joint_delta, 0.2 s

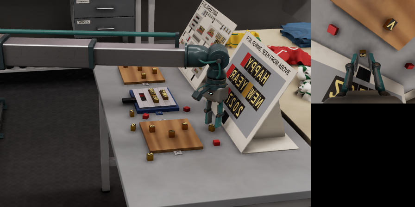R joints 16 91 266 270 0 -91 -50, 1009 -267 34, 0 0 -100, -57 82 0, 27. Torso joints 561. Base. Camera 482 -1742 808, 20 89 -42, 98 -21 2

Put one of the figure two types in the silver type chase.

R500497499499500503500480 B500500500
